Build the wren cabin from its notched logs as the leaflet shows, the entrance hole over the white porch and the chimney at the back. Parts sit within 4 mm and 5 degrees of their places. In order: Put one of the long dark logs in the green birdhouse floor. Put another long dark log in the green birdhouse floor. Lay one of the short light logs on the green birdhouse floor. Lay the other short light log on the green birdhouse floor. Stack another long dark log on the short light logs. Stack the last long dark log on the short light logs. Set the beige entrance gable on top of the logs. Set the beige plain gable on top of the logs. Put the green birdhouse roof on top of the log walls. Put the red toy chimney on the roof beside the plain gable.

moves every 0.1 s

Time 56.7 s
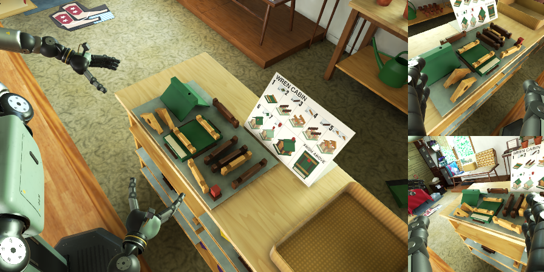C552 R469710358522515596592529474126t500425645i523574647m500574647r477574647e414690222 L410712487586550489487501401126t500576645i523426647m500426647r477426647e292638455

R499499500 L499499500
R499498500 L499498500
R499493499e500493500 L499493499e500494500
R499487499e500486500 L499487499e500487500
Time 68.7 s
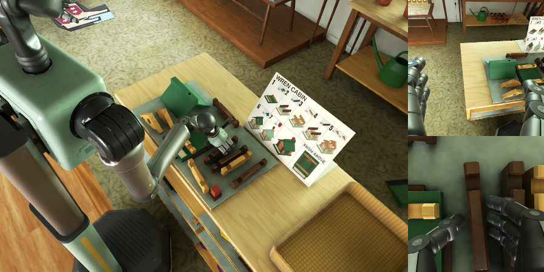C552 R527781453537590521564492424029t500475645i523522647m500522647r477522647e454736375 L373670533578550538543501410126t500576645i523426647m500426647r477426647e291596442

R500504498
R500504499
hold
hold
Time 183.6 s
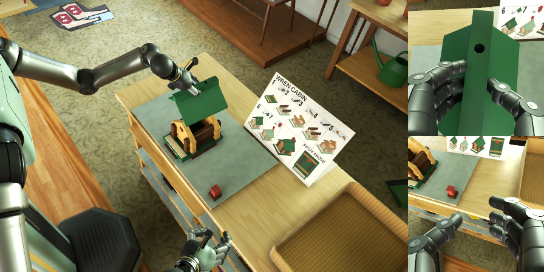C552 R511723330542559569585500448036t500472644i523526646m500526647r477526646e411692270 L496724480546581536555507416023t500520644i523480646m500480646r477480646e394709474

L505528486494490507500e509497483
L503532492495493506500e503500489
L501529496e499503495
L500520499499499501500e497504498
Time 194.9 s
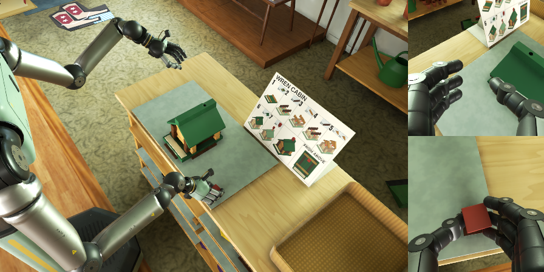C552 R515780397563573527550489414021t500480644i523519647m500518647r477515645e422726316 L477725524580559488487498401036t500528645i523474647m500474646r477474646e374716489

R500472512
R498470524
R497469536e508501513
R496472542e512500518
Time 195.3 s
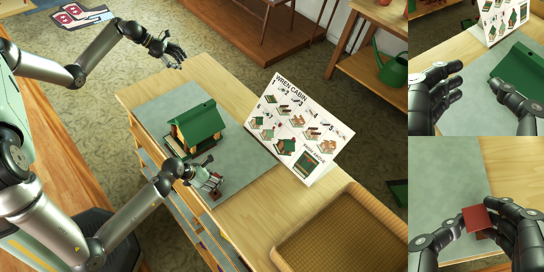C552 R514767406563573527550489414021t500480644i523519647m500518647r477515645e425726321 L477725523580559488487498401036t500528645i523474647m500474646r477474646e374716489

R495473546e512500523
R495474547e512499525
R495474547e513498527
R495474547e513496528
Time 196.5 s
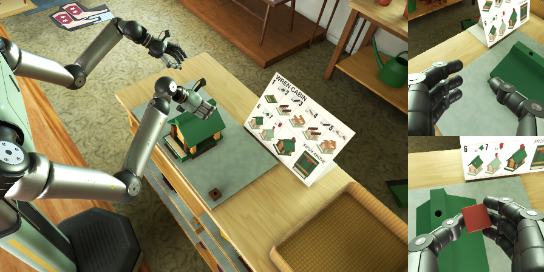C552 R507732461563573527549488414021t500480644i523519647m500518647r477515645e445712369 L477725523580559488487498401036t500528645i523474647m500474646r477474646e374716489

R496489539e502487525
R496499533e500490518
R498510523
R499516513
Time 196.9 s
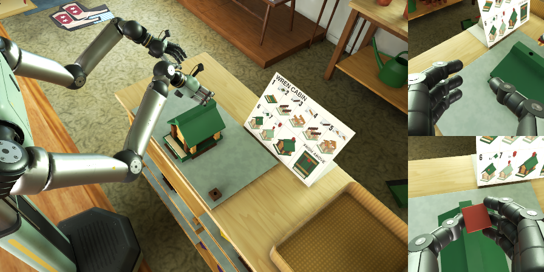C552 R505729477563573526549488414021t500480644i523519647m500518647r477515645e445706380 L477725524580559488487498401036t500528645i523474647m500474646r477474646e374716489

R500513505
hold
hold
hold
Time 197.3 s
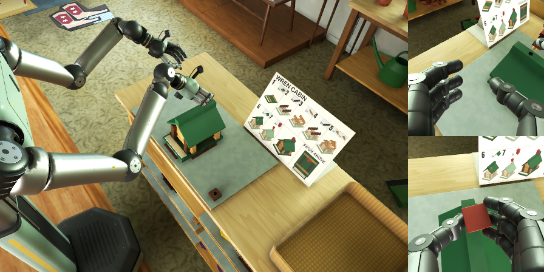C552 R505732478563573527550489414021t500480644i523519647m500518647r477515645e444706381 L477725523580559488487498401036t500528645i523474647m500474646r477474646e374716488

hold
hold
R501503503
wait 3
R500505503501503502500
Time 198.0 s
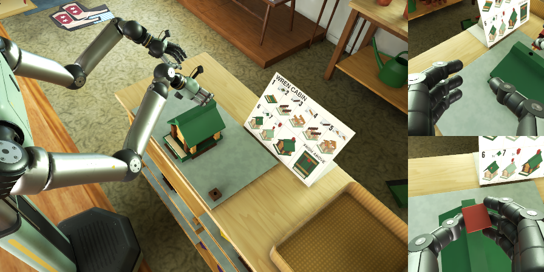C552 R505732478563573527550489414021t500480644i523519647m500518647r477515645e444706381 L477725523580559488487498401036t500528645i523474647m500474646r477474646e374716489

R499508504501506504500
R498508504500507504500
R499506504500505503500
R500505503501503502500
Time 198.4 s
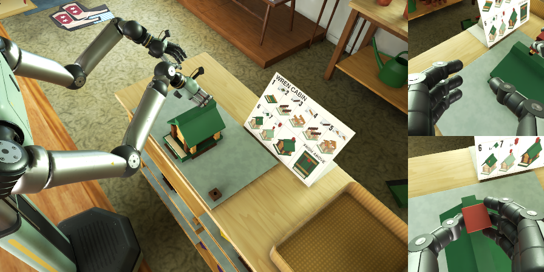C552 R504734479562576522543492410021t500480644i523519647m500518647r477515645e443705384 L477725524580559488487498401036t500528645i523474647m500474646r477474646e374716489

hold
hold
Ri500486495m500484494
hold
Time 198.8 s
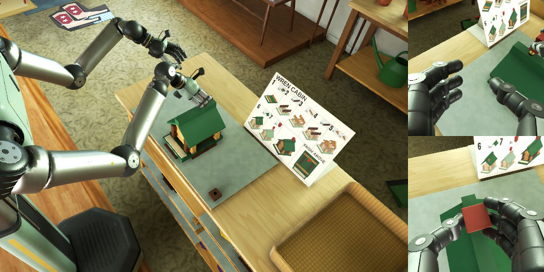C552 R504735479561576522542493409021t500480644i523519646m500518647r477515645e443706384 L477725523580559488487498401036t500528645i523474647m500474646r477474646e374716489

hold
R501503503
R501504502
R501505502
R501507502
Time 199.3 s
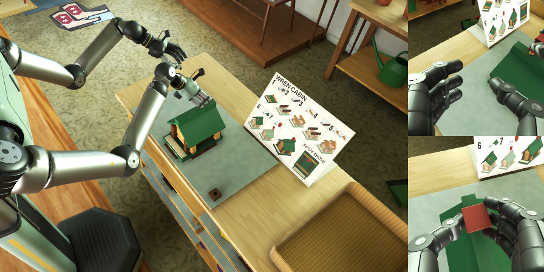C552 R504736479561576522542493409021t500480644i523519646m500518647r477515645e442706384 L477725523580559488487498401036t500528645i523474647m500474646r477474646e374716489

R501508503
R500508503
R500508502
R501508502
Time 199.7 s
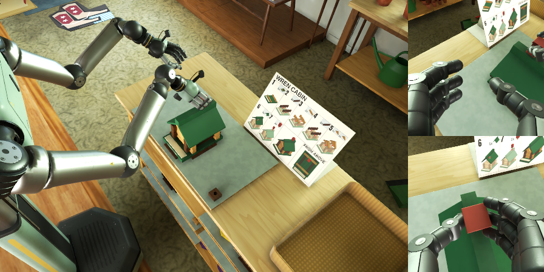C552 R504738479561576522542493409021t500480644i523519646m500518647r477515645e442706384 L477725523580559488487498401036t500528645i523474647m500474646r477474646e374716489

R501508502
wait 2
Rt500518493i500488496m500487495r500494498
Rt500508497i500495498m500494498r500497499
Rt500499500i500501500m500501500r500501500
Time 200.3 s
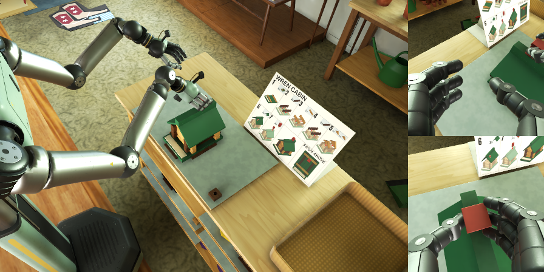C552 R504739479561576522542493409021t500480644i523519646m500519647r477515645e442707384 L477725523580559488487498401036t500528645i523474647m500474646r477474646e374716489

hold
Ri500501500m500501500
Rt500499500r500502500
Rt500498500i500502500m500502500r500503500
Rt500494500i500506500m500507500r500510501
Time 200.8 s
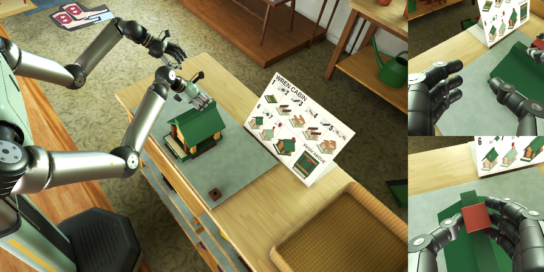C552 R504739479561576522542493409026t500477644i523521647m500521647r477517645e442707384 L477725523580559488487498401036t500528645i523474647m500474646r477474646e374716489

Rt500489500i500509500m500510499r500513501
Ri500509500m500509499r500512501
Rt500494500
hold
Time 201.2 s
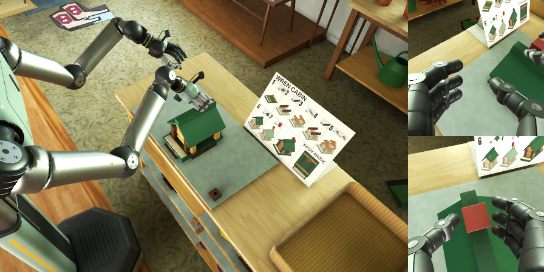C552 R504739479561576522542493409045t500468645i523530647m500531646r477530647e442707384 L477725523580559488487498401036t500528645i523474647m500474646r477474646e374716489

hold
R501494502
R501483502
R499472502
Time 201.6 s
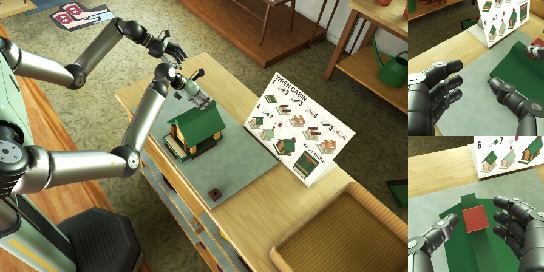C552 R504734479561576522542493409047t500467645i523531647m500532646r477531647e442706384 L477725523580559488487498401036t500528645i523474647m500474646r477474646e374716489

R494466501
R480473495
R464487489
R457498486
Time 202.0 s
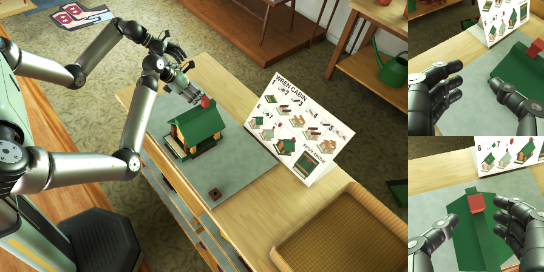C552 R495724476561576523542493409047t500467645i523531647m500532646r477531647e443707381 L477725524580559488487498401036t500528645i523474647m500474646r477474646e374716489

R459502487
R466505490
R473505493
R484504497
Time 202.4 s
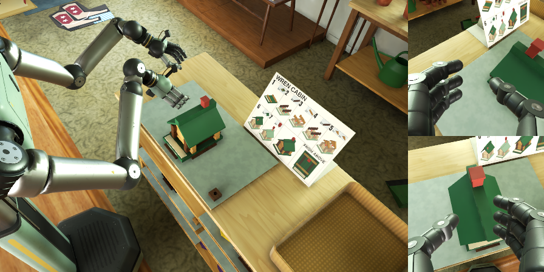C552 R479724470561576523542493409047t500467645i523531647m500532646r477531647e444710375 L477725523580559488487498401036t500528645i523474647m500474646r477474646e374716489

R495503500
hold
hold
hold
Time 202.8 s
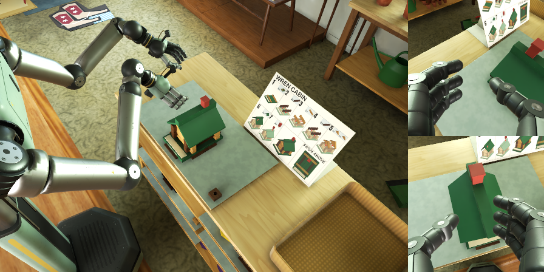C552 R478724470561576522542493409047t500467645i523531647m500532646r477531647e444710375 L477725524580559488487498401036t500528645i523474647m500474646r477474646e374716489

hold
hold
hold
hold
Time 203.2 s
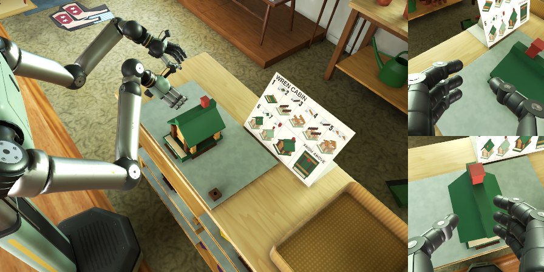C552 R478724470561576522542493409047t500467645i523531647m500532646r477531647e444710375 L477725523580559488487498401036t500528645i523474647m500474646r477474646e374716489

done
